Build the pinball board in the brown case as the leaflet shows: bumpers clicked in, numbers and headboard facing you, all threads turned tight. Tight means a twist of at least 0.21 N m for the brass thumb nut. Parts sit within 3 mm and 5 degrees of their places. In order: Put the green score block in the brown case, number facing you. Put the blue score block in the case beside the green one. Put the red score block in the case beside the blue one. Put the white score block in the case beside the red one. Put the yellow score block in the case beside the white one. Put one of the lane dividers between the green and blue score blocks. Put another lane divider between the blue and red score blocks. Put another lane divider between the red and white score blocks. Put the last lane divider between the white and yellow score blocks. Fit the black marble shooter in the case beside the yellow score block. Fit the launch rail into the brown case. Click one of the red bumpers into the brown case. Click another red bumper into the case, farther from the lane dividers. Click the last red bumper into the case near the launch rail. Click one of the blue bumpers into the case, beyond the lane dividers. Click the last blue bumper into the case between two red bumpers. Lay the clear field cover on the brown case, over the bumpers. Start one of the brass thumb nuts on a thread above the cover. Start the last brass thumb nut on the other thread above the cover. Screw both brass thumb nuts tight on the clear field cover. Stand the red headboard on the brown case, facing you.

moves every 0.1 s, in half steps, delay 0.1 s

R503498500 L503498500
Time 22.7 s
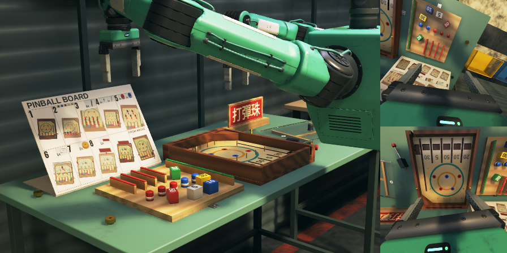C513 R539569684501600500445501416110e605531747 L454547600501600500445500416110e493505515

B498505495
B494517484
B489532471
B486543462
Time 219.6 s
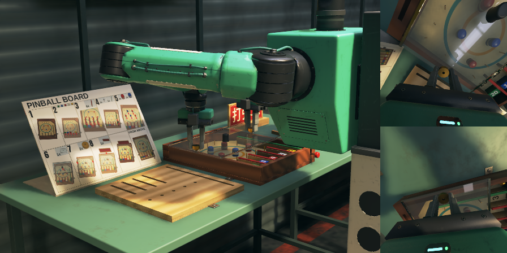C513 R556616721501600500569499428025e645562746 L504616666500600500597499477027e455534590

R503496499500376500500 L501498498500378500500
R501498498500374500500 L501498498500376500500e498504499
R499498497500376500500 L499500497500376500500e500498500
R499498497500376500500 L499500497500376500500
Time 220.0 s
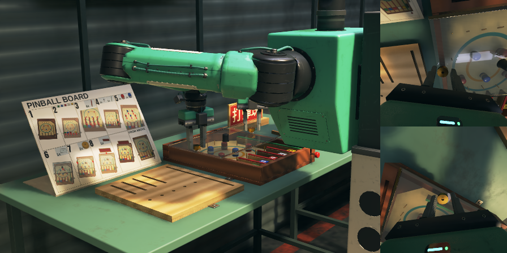C513 R557616721501600500600499507036e645560746 L505616666501600499580500560037e455535590

R499500497500376500500 L501498498500376500500
R499496497500376500500e496488502 L501496498502376501500e501500503
R499498497500376500500 L501498496501376503500
R501498498500376500500 L501498496500376500500e502498504
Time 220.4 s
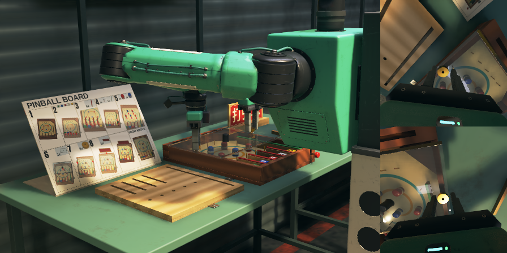C513 R556616721501600500556499583036e645559747 L504616666501600500502500600037e455534590

R501500498500376500500 L501500498500376500500
R501496498500376500500 L500498500500376500500
R499496497500376500500e496488502 L501498498500376500500e501502503
R499498497500376500500 L499498497500376500500
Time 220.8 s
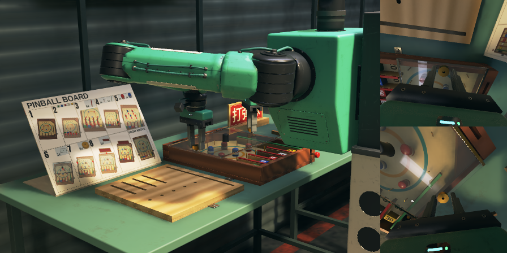C513 R557616721501600500470500595036e645557747 L505616666501600499423501564037e455535590

R499498497500378500500 L499498497500378500500
R502500497500378500500 L501500496500378500500e500502500
R501498498500376500500 L501498498500376500500
R501496498500376500500 L501498498500376500500e502496504
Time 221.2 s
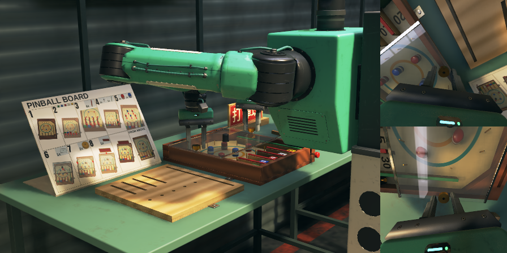C513 R557616721501600500407501537036e645555747 L504616666501600499402501480037e455535590

R499496497500376500500e492488502 L501500498500376500500
R499498497500376500500 L499498497500376500500
R499498497500376500500 L501498496500376500500
R501498498501376498500 L499498497499376502500e498504499
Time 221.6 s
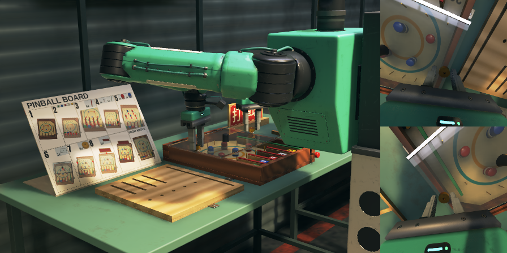C513 R556616721500600500413500450036e645553747 L504616666501600499455500411037e455534590

R501498498501376498500 L501498498499376502500
R501498498500384500500 L501498498502384501500e502498504
R501498496500426500500 L501500498502426501500
R501498496500480500464 L499498497500480500463
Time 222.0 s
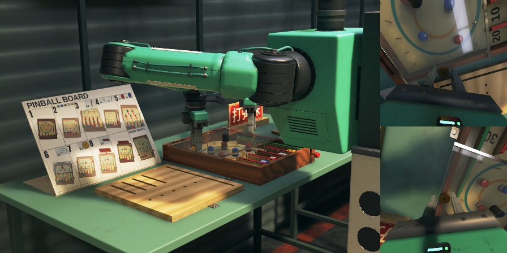C513 R557616721501600500480500402036e645552747 L504616666501600499536499407037e455534591

R499498497500546500500 L501498496500546500500
R500498500500596500500e496504499 L499498497501596498500
R500498500500620500500 L498498499500620500500
R500498500500624500500 L498498499500624500500e502496504
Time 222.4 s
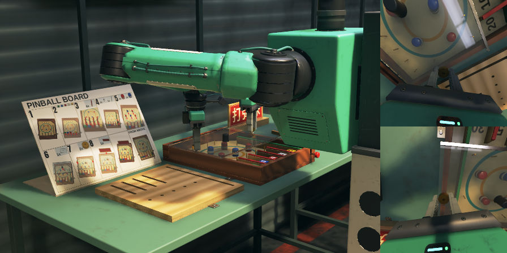C513 R556616720501600500443500418027e645553747 L505616665501600499496499400027e455535590

R502498501500626500500e500504500 L500498500500624500500
R502498501500626500500 L500498500500624500500
R502498501501626498500 L500498500501624498500
R502498501501626498500 L500498500501624498500e500502500
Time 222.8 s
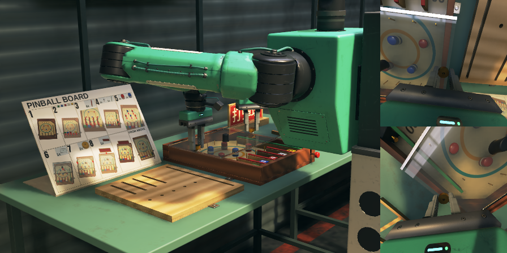C513 R556616720501600499400501493027e645554747 L504616665501600499420500441027e455534590

R502498501500626500500 L502498501501624498500
R503498502502626501500 L502498501503624499500
R503498502501626498500e498504499 L503498502501624498500e503500502
R504498501501626498500 L503498502501624498500
